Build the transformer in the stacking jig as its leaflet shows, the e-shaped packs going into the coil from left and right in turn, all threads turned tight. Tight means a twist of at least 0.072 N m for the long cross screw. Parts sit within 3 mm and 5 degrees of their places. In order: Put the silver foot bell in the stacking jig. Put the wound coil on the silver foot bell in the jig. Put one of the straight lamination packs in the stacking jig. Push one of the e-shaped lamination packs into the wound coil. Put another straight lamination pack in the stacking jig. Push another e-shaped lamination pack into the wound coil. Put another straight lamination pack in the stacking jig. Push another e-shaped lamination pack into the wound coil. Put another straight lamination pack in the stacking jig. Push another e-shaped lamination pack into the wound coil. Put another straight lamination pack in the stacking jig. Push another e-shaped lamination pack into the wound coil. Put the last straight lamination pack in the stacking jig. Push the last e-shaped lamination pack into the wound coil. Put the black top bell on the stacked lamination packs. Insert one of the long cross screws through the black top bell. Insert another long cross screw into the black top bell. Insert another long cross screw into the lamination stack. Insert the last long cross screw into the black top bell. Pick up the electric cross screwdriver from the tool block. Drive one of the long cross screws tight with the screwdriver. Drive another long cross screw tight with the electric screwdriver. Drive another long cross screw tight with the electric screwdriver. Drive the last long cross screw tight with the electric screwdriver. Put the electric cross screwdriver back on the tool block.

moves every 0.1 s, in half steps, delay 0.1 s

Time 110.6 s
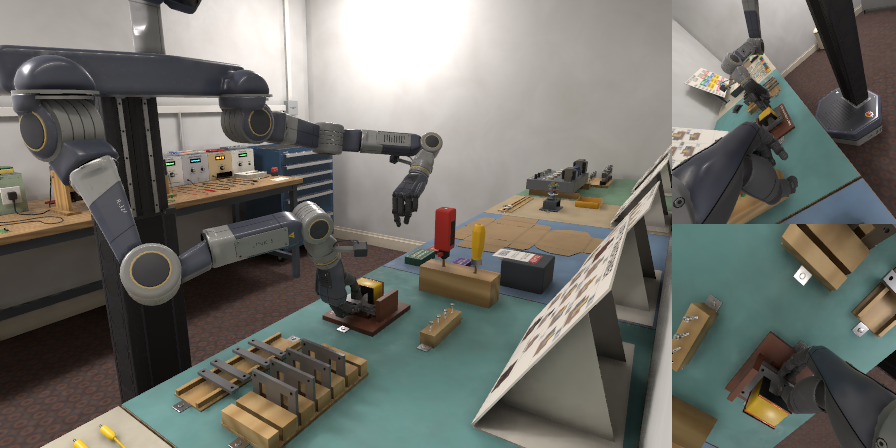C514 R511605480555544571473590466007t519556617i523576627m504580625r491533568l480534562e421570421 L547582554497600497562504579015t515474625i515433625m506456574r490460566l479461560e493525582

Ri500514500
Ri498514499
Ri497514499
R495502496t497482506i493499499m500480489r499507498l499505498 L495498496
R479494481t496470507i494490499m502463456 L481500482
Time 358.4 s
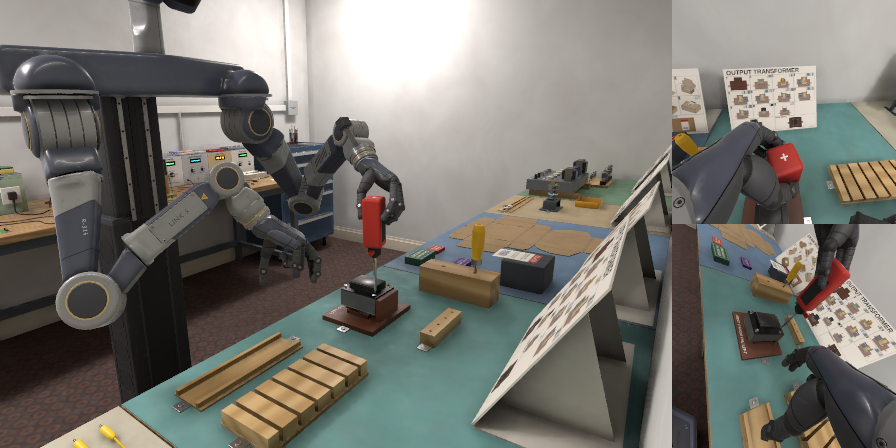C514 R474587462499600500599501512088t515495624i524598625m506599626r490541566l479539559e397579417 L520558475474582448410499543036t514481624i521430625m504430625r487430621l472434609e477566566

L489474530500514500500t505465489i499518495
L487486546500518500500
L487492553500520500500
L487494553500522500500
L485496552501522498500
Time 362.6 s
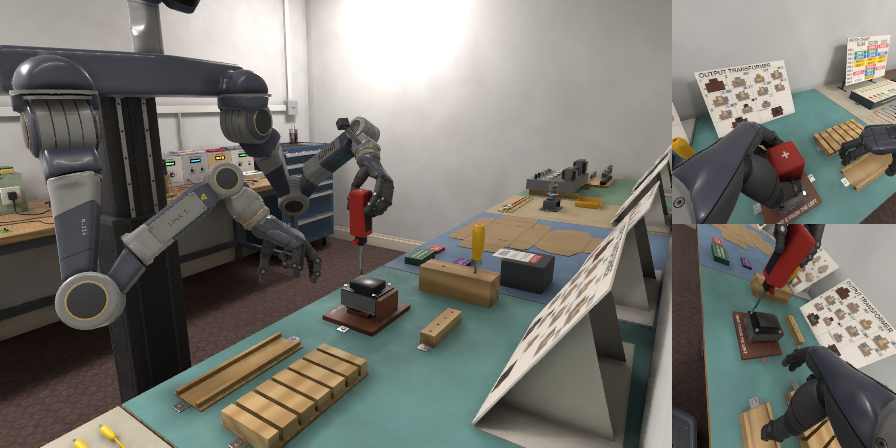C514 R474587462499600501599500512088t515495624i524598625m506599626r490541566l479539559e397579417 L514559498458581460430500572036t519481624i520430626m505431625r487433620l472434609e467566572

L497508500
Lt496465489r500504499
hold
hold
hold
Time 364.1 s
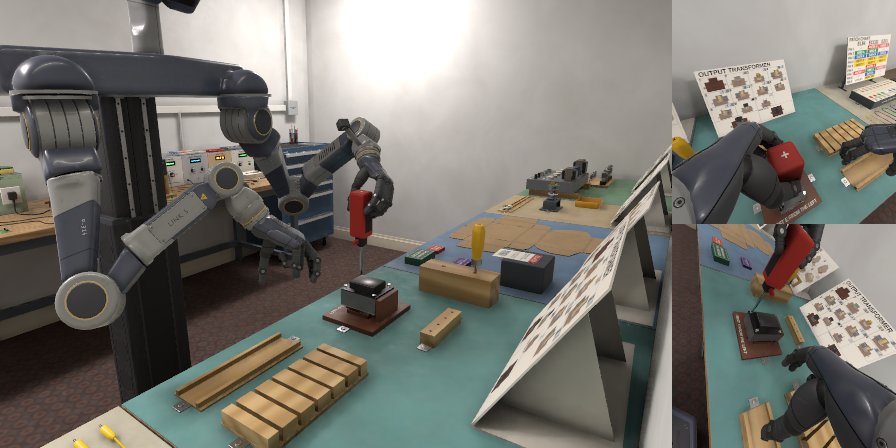C514 R474587462500600501599500513088t515495624i524598625m506599626r490541566l479539559e397579417 L514560497458581460430500572036t518481624i520430626m505431625r487433620l472434609e467566572

Lt495465489i501519494r501504499
hold
L496508502
hold
hold
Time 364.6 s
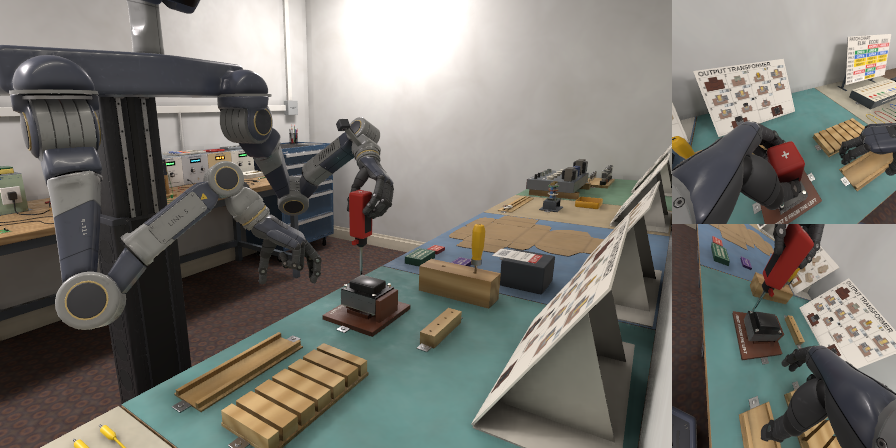C514 R474587462500600500599500512088t515495624i524598625m506599626r490541566l479539559e397579417 L514560498458581460430500572036t517481624i522430625m505431625r488432621l472434609e467566572

hold
hold
hold
hold
hold
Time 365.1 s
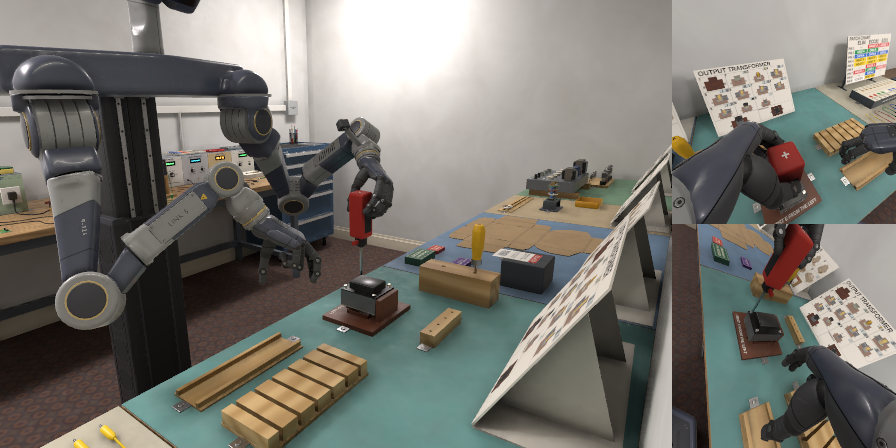C514 R474587462499600501599500512088t515495624i524598625m506599626r490541566l479539559e397579417 L514560498458581460430499572036t517481624i522430625m505431625r488432621l472434609e467566572

hold
hold
L499510502
hold
L500510500
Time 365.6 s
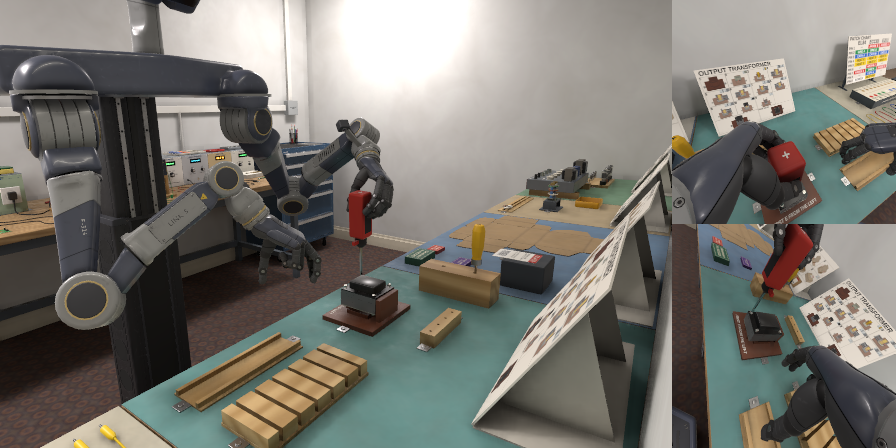C514 R474587462500600501599500512088t515495624i524598625m506599626r490541566l479539559e397579417 L514560498458581460430500572036t519482625i522430625m505432624r488434620l472434609e467567572

hold
Lt491464488i499518495m500505499r500501500
hold
Lt489464488
hold
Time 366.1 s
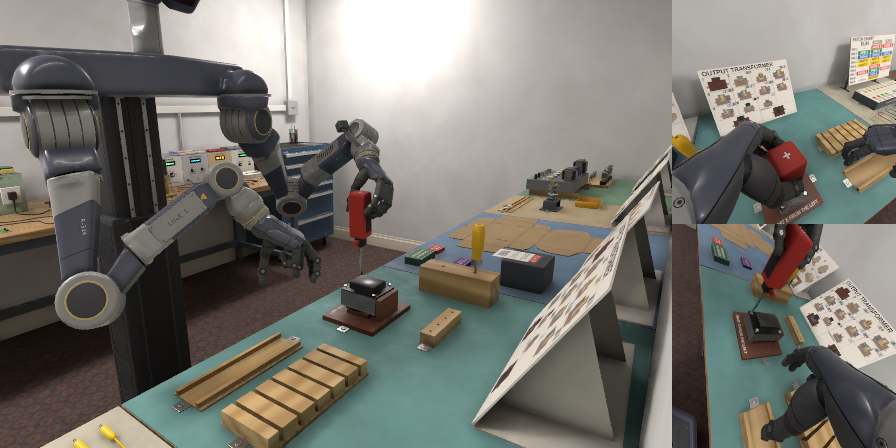C514 R474587462500600500599500513088t515495624i524598625m506599626r490541566l479539559e397579417 L514561498459582459429500570035t521482625i521431625m505433624r488436620l472434609e466567571

L496508499
L496502499
L497498500t488464488m500506499
L497498500
R497498500 L497496500502502501500
L497496500502492501500e495508491
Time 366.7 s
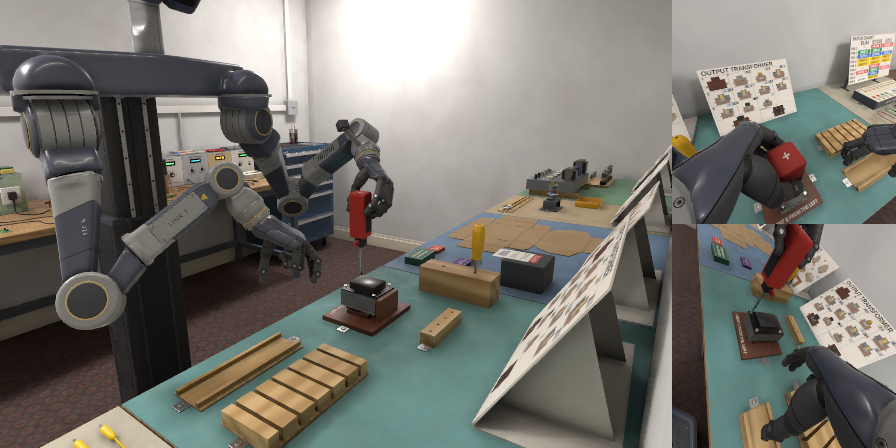C514 R474587461499600501599501512088t515495624i524598625m506599626r490541566l479539559e397579417 L514560497459582459429500571036t520482625i521430625m504433624r488435620l472434609e467567571

L497496500500482500500e484524475
L498496503500478500500e481530465
L499494502500476500500e485530463
L500494500501480498500m501509497r500505499
L500494500500484497500e491516475
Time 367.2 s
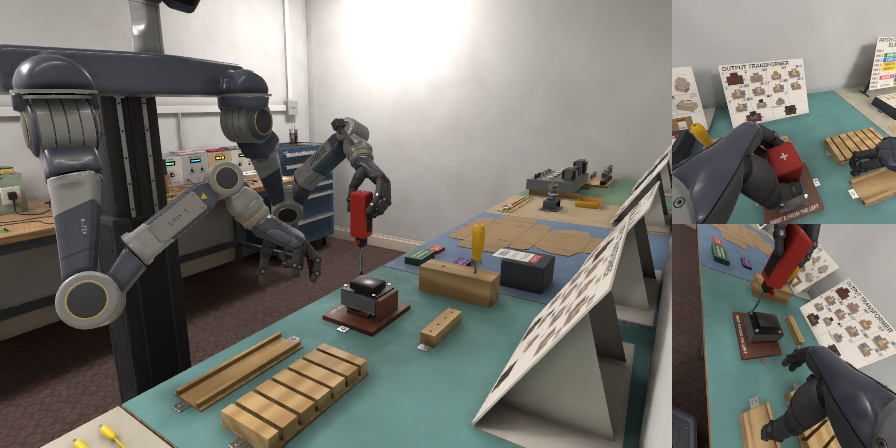C514 R474587462499600500599500513088t515495624i524598625m506599626r490541566l479539559e397579417 L514560498467582453417499556036t513481624i521430625m504430625r488431621l472434609e462573564

L499494502498486499500t498466489i500518495r501507498
L497492500498488499500e492514478
L497492500500492497500e497510485
L497494498500496497500t500466489e498506493
L498496499500498497500t504466490e498502499
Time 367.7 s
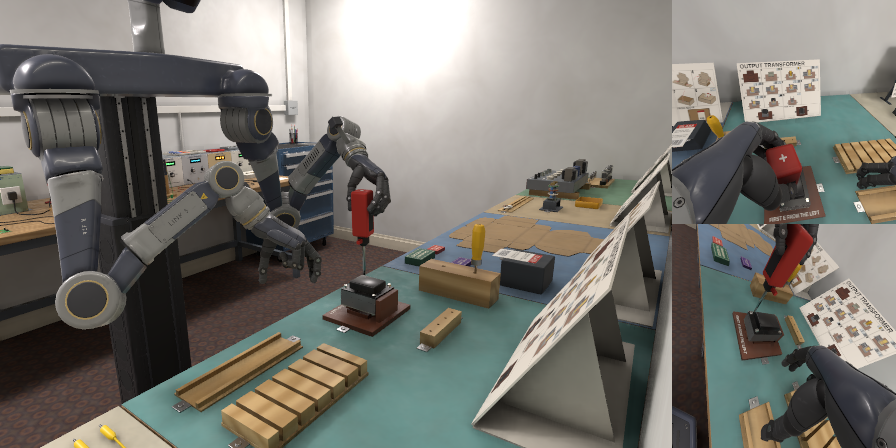C514 R474587462499600500599500513088t515495624i524598625m506599626r490541566l479539559e397579417 L515559498473582449411498545036t510481624i521431625m505430626r488429622l472434609e461576559

L497496500
Lt506465490i499516495
hold
L497494500
L498482499t505465489
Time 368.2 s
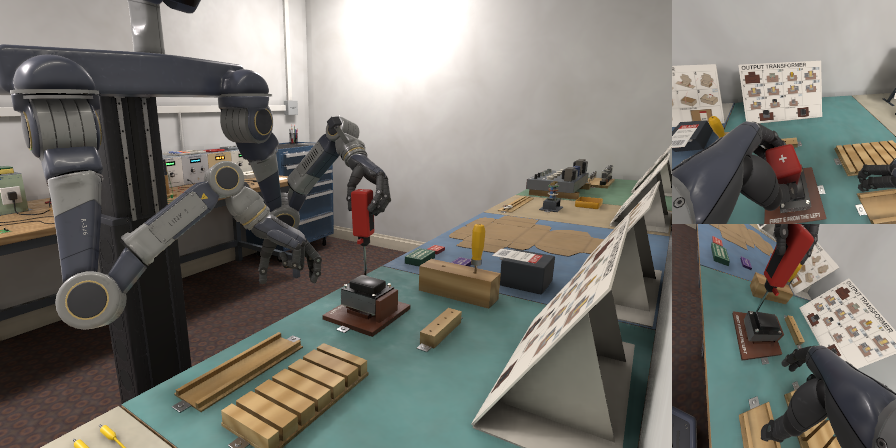C514 R474587462499600500599501512088t515495624i524598625m506599626r490541566l479539559e397579417 L515559498474582449410499545036t512482624i521431625m505430625r488430622l472434609e460576559

L501470496500502500500
L510472490497510500500t506465489
L522480484497516500500
L529488479498518499500
L531492476497520498500
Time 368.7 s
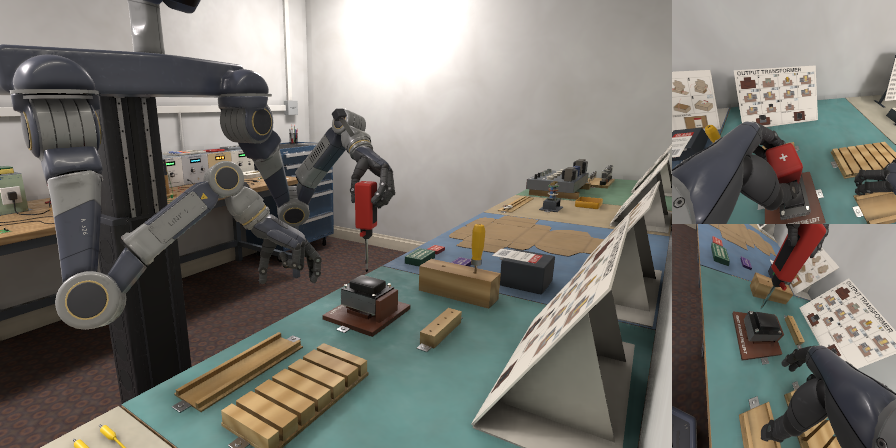C514 R474587462499600500599500513088t515495624i524598625m506599626r490541566l479539559e397579417 L518554496470581450414499550036t515482624i521430625m505430625r488431621l472434609e469572563

L531494476496520499500
L530494478497520500500
L530494478498520499500
L529496479497520498500t504465489i499518495r499507498e538476499
L519504485497514498500
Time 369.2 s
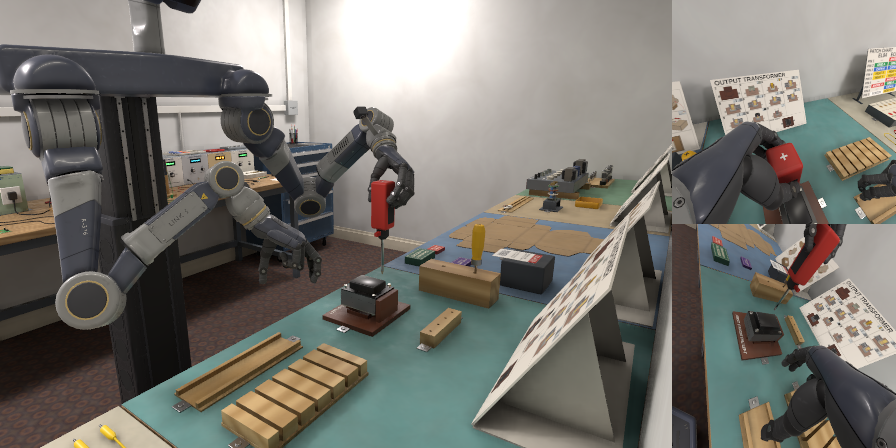C514 R474587462499600500599500512088t515495624i524598625m506599626r490541566l479539559e397579417 L527553490461580455425501566036t515481624i521430625m505430625r488431621l472434609e481565563

L510510490498508499500
L504506495500504500500
L498500499
hold
hold
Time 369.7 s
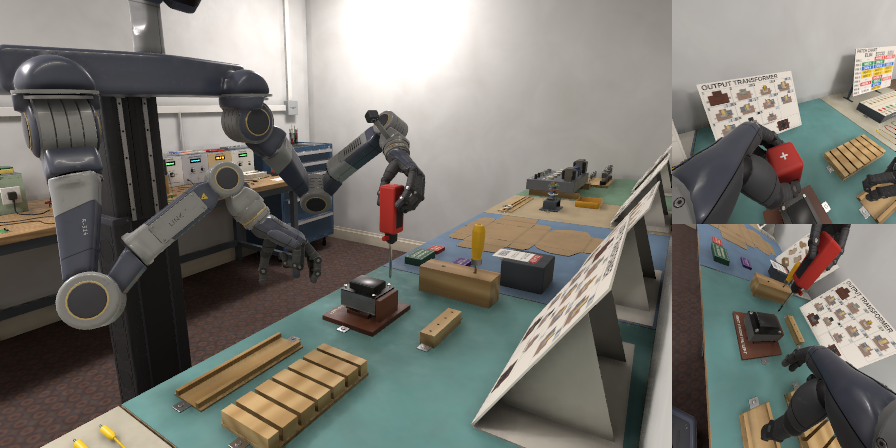C514 R474587462499600500599500512088t515495624i524598625m506599626r490541566l479539559e397579417 L530554487458580457431502572036t517481624i520430626m505431625r487432621l472434609e484563563

L496500502
L498502503
L498504503
L496504502
L496504502
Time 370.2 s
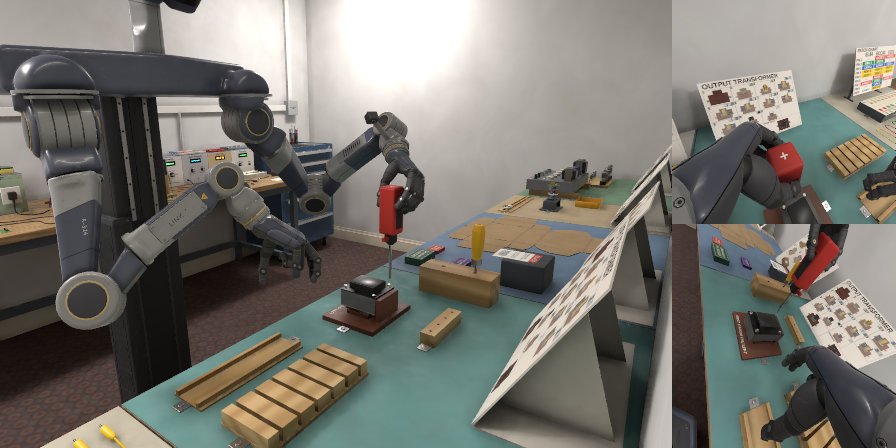C514 R474587462499600500599501512088t515495624i524598625m506599626r490541566l479539559e397579417 L530555488458580457430502572036t517481624i520430626m505431625r487432621l472434609e483564563

L496504502
hold
hold
hold
L498496499
L497498498
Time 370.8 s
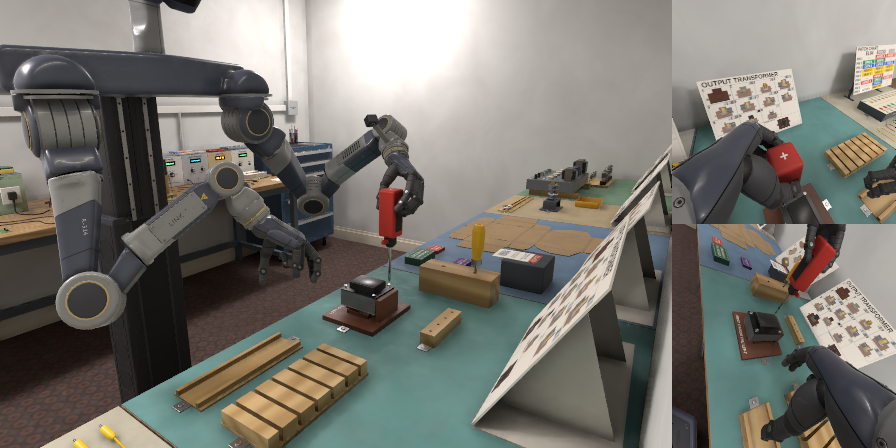C514 R474587462499600500599501512088t515495624i524598625m506599626r490541566l479539559e397579417 L530557488458580457430502572036t517481624i520430626m505431625r487432621l472434609e482565562

L497502498
L498504499
L497504500
L497504500
L497504500
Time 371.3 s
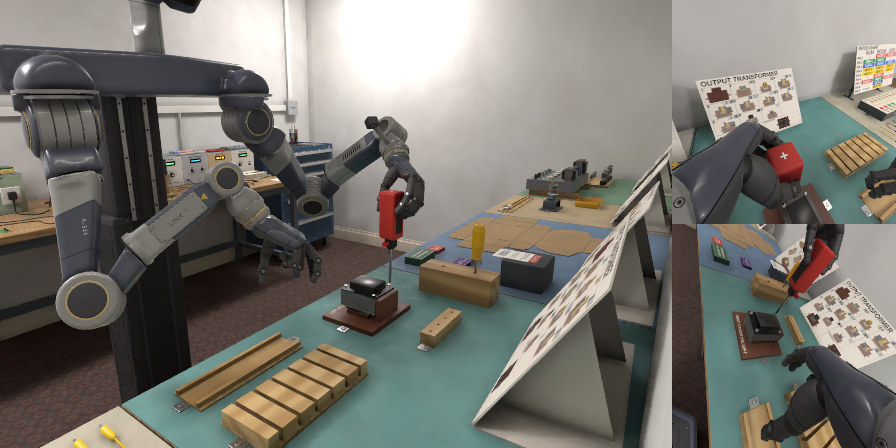C514 R474587462499600500599501512088t515495624i524598625m506599626r490541566l479539559e397579417 L530558488458580457431502572036t517481624i520430626m505431625r487432621l472434609e482565562

L497506500
L497506500
L497508500
hold
hold
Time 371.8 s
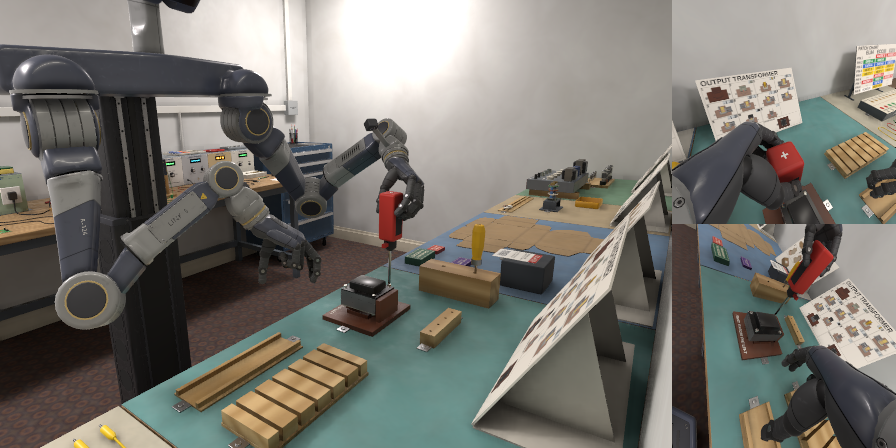C514 R474587462500600500599500512088t515495624i524598625m506599626r490541566l479539559e397579417 L530559488458580456430503572036t518481624i520430626m505431625r487433621l472434609e481566562

hold
L497508500t499465489i500519494r501505498
hold
hold
hold
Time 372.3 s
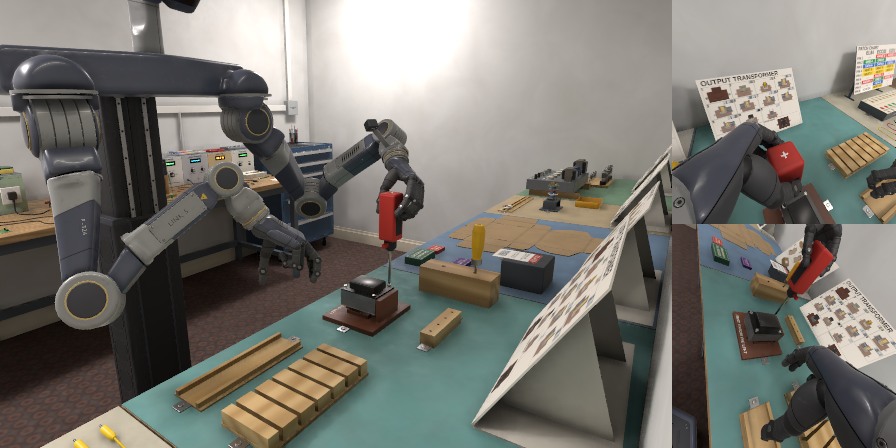C514 R474587462499600501599500512088t515495624i524598625m506599626r490541566l479539559e397579417 L530559488458580456430503572036t519481624i521430625m505431625r487433620l472434609e481566561

L497508500
hold
hold
Lt498465490i500519495m499509497
hold
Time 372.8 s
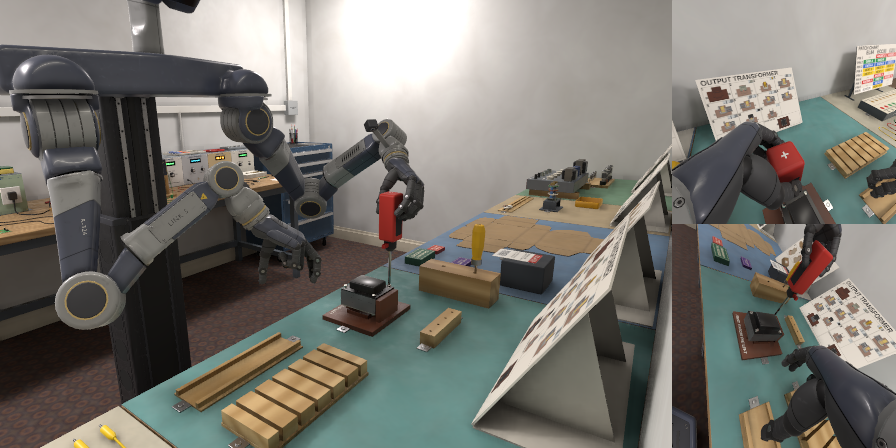C514 R474587462500600500599500512088t515495624i524598625m506599626r490541566l479539559e397579417 L530559488458580456430503572036t519481624i521430625m505431625r487433620l472434609e481566561

hold
L497508500
hold
Lt497465489
L498508499
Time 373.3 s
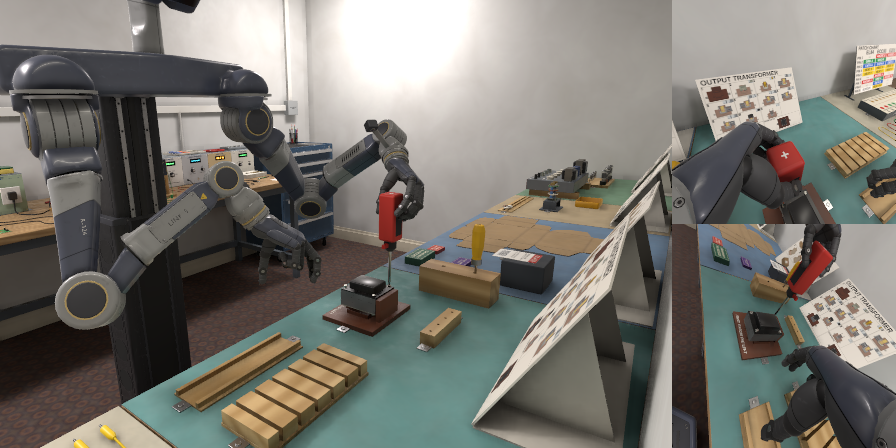C514 R474587462500600500599500512088t515495624i524598625m506599626r490541566l479539559e397579417 L530559488458580456430503572036t519481625i521430626m504431625r487433620l472434609e481566561

hold
hold
L497508500
hold
L497508500t496465489r501504499
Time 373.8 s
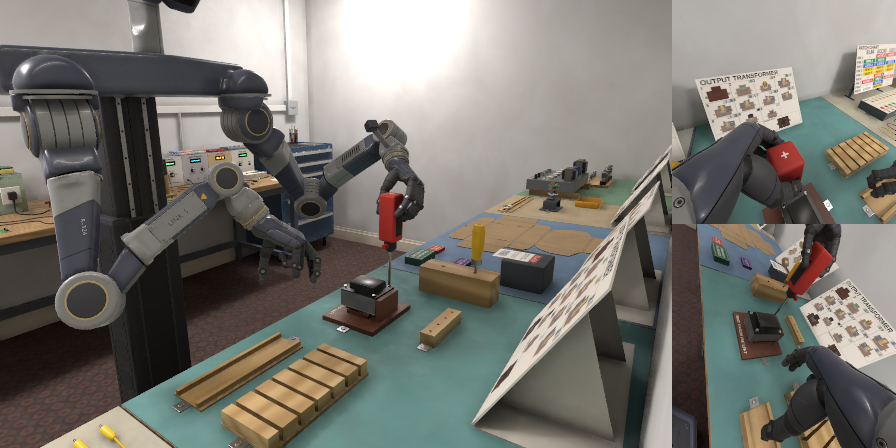C514 R474587462499600501599500512088t515495624i524598625m506599626r490541566l479539559e397579417 L530560488458580456430503572036t519481625i521430626m504431625r487433620l472434609e481566561

hold
hold
L497508500
hold
hold
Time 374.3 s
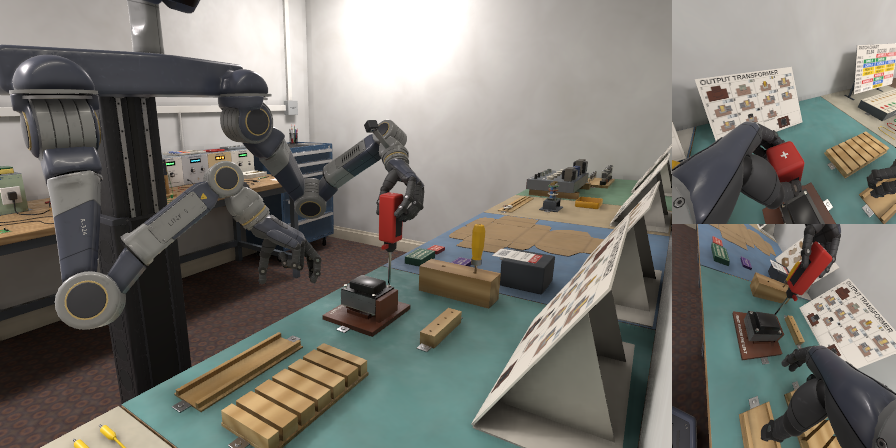C514 R474587462500600501599500512088t515495624i524598625m506599626r490541566l479539559e397579417 L530560488458580456430503572036t518481625i521430626m504431625r488433621l472434609e481567561

hold
L497508500
hold
hold
hold
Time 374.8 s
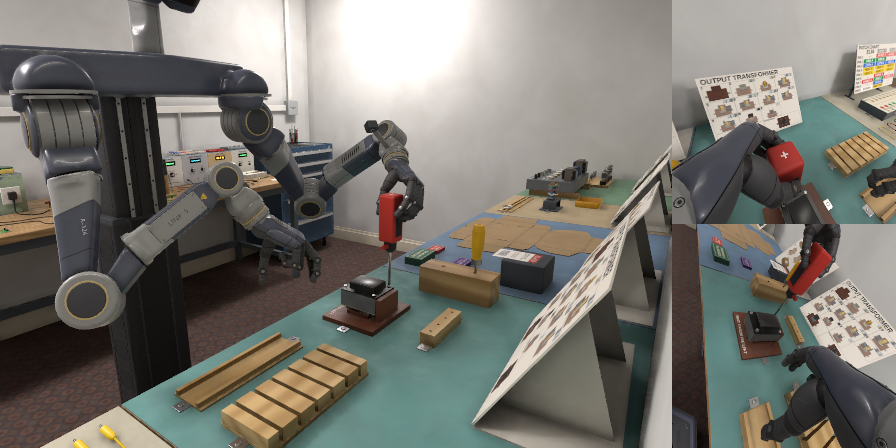C514 R474587462500600500599500512088t515495624i524598625m506599626r490541566l479539559e397579417 L530560488458580456430503572036t518481625i521430626m504431625r488433621l472434609e481567561

hold
hold
L498508499
L497510498t496466489m501510496
hold
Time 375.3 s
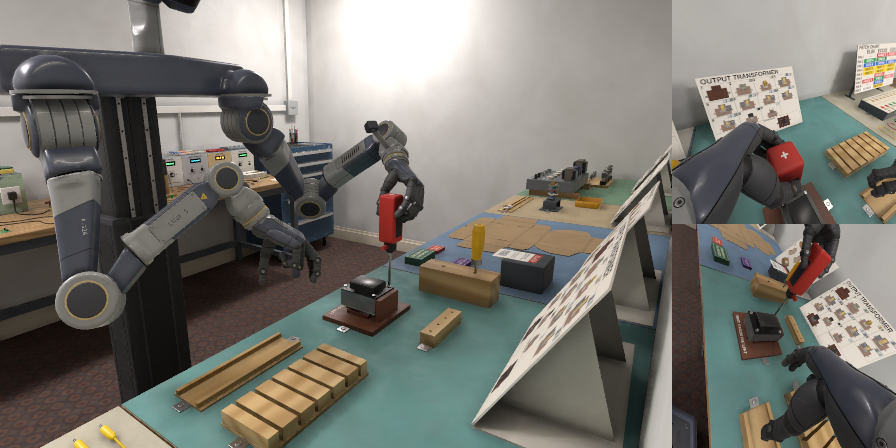C514 R474587462499600500599500512088t515495624i524598625m506599626r490541566l479539559e397579417 L530560488458580456430503572036t518481625i521430626m504431625r488433621l472434609e481567561

hold
hold
hold
hold
Lt493465489i499520494m500509497
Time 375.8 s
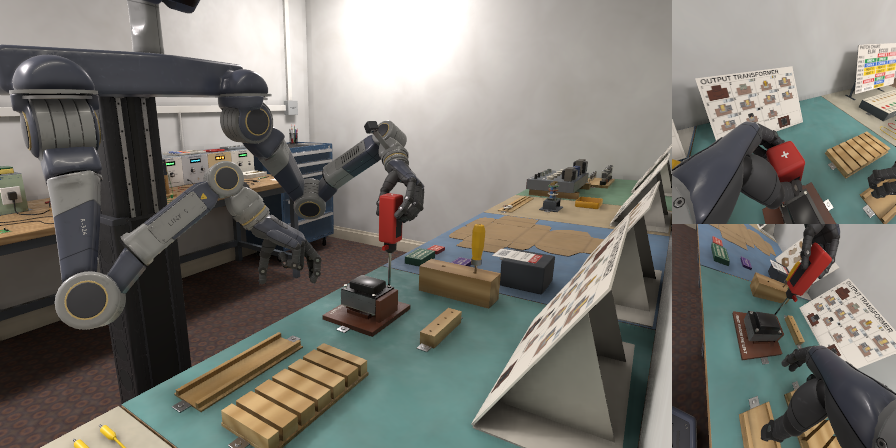C514 R474587462499600501599500512088t515495624i524598625m506599626r490541566l479539559e397579417 L530560488459580456430503571036t519481625i521430626m505431624r488434620l472434609e480567561

hold
L496508502
L496510502t490465488m500508498
hold
Lt488465488
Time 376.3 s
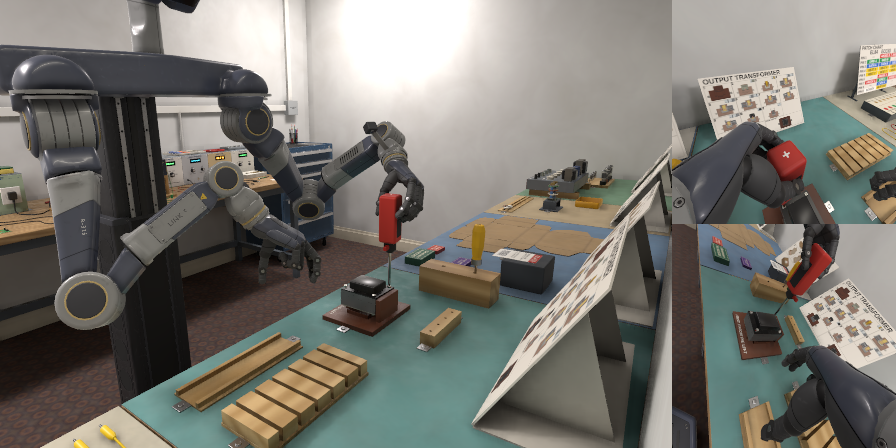C514 R474587461500600501599500512088t515495624i524598625m506599626r490541566l479539559e397579417 L530561487460580455429504570035t522481625i520429625m504432624r488436620l472434609e480568561

hold
hold
L496502502t487465488
L496498502
L496496502
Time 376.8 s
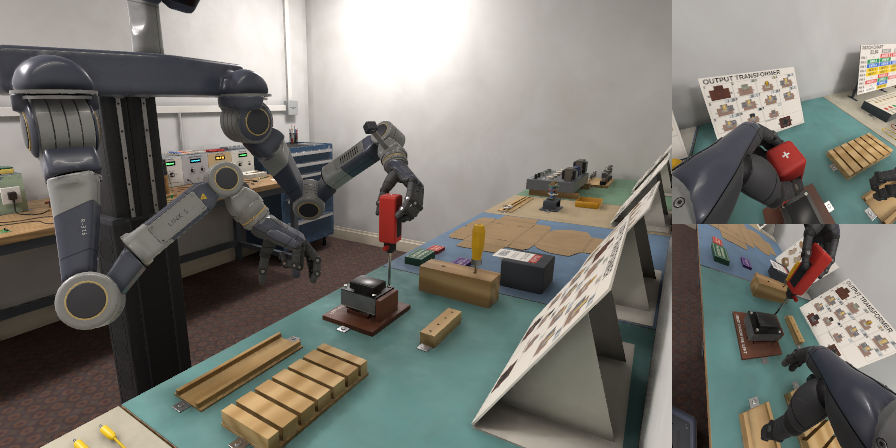C514 R474587461499600501599500512088t515495624i524598625m506599626r490541566l479539559e397579417 L530560487460580455429503570035t521481625i520429625m504432624r488436620l472434609e480567561

L496496502502504501500
L496494502500492500500t487465488m501508498
L495494504500482500500
L496494505500476500500e480510502
L498494503500476500500
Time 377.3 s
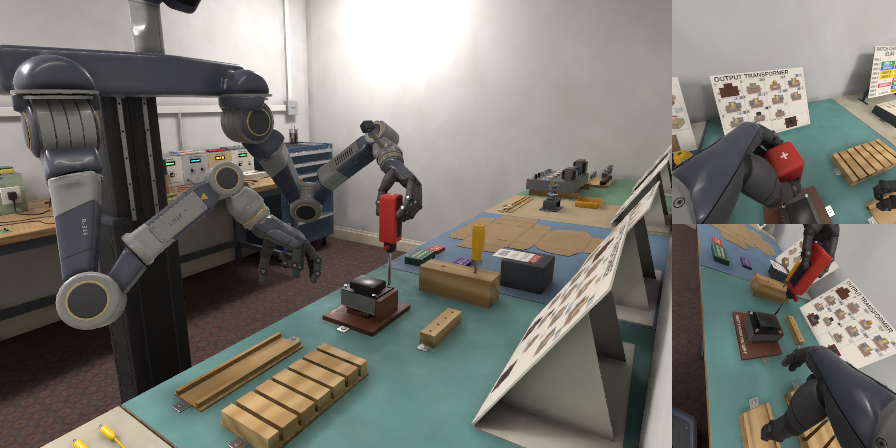C514 R474587462499600500599500513088t515495624i524598625m506599626r490541566l479539559e397579417 L530560488464580451421503562036t516481625i520429625m504431625r488433621l472434609e477569561

L496494502501480498500
L497494500501484498500t495466489
L498492499498486499500
L498492499497488498500
L497492500498492496500t499466490i500518495r500507498
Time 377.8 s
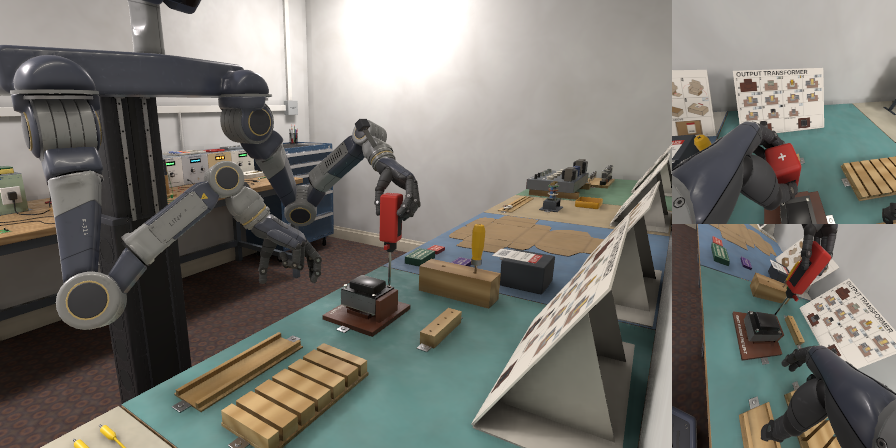C514 R474587462499600500599501513088t515495624i524598625m506599626r490541566l479539559e397579417 L530559488473580446412501547036t512481624i521430625m505430626r488430621l472434609e473571560

L497494500500494497500
Lt506465490i500515496m500511496
hold
Lt507465489
hold
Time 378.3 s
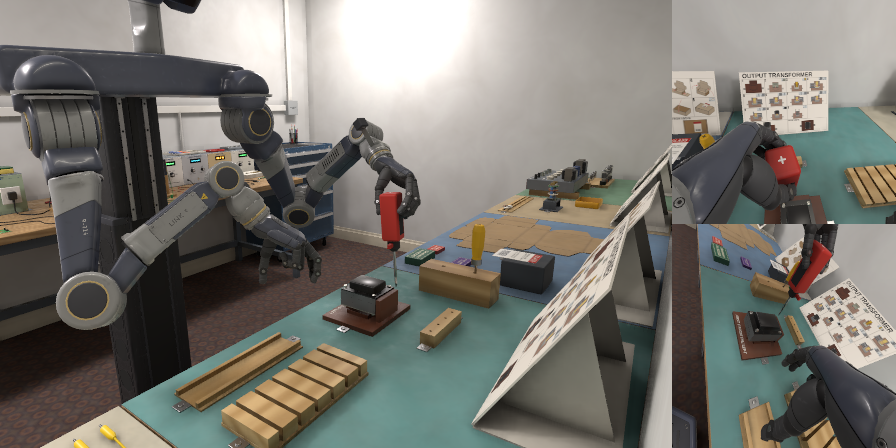C514 R474587462499600500599501512088t515495624i524598625m506599626r490541566l479539559e397579417 L531558488476580445410502543036t510482624i522432625m505430625r488429621l472434609e472572560

L496494499t507464489i499516495
L494480501
L490468500501502498500
L473472499501510498500
L456482498500518500500t505465489i499518494
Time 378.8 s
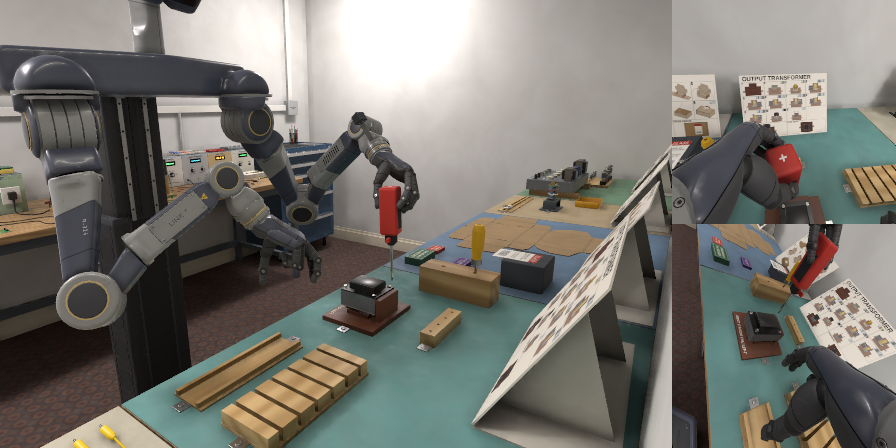C514 R474587462499600500599501512088t515495624i524598625m506599626r490541566l479539559e397579417 L528554488474580446411503546036t513482624i521431626m505430625r488431621l472434609e475570561

L446488498500520500500e491500508
L443492499500522500500e488502506
L440494499500522500500e488504503
L440496499500522500500e489506501
L441496497501522498500
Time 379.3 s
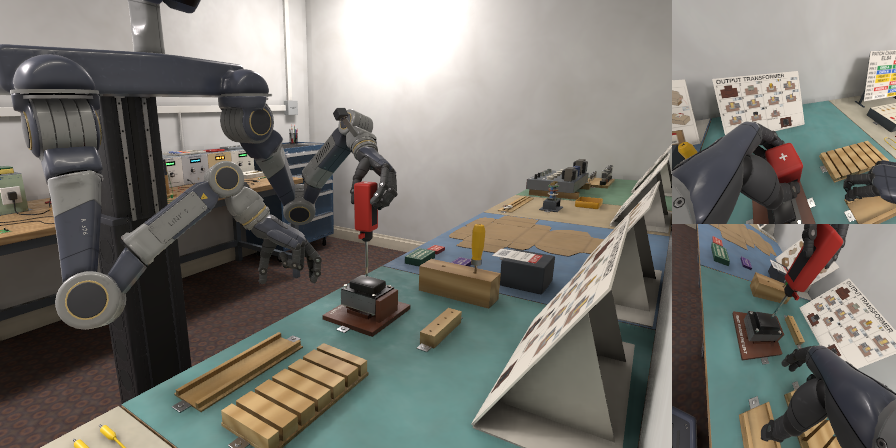C514 R474587462499600500599501513088t515495624i524598625m506599626r490541566l479539559e397579417 L514553488465580451421503561036t515482625i520430625m505431625r488432621l472434609e472571562

L444496497501522498500
L457502497500516500500
L473508499500510500500t504465489
L486506499
hold
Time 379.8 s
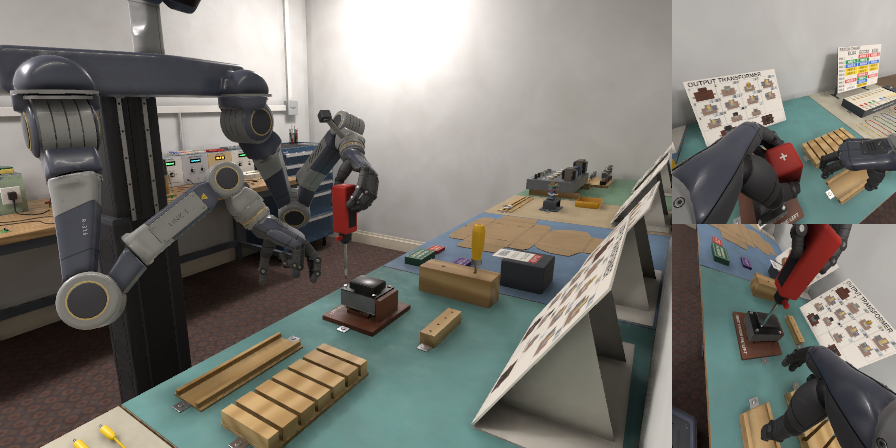C514 R474587462499600501599501512088t515495624i524598625m506599626r490541566l479539559e397579417 L504554487459581457431503572036t516482625i520430625m505431625r488432621l472434609e469573560

hold
hold
hold
L499500502
L500504503
L499506504
